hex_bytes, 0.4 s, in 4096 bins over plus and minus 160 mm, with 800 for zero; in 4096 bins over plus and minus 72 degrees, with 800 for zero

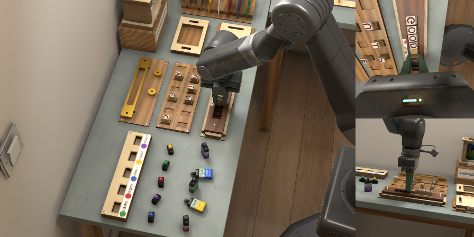R 100 1388 1046, 0 100 0, 98 0 -22, 17. Camera 1432, -1 82 58, 100 2 0

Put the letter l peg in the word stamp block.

7FD7F8865800800800FFF
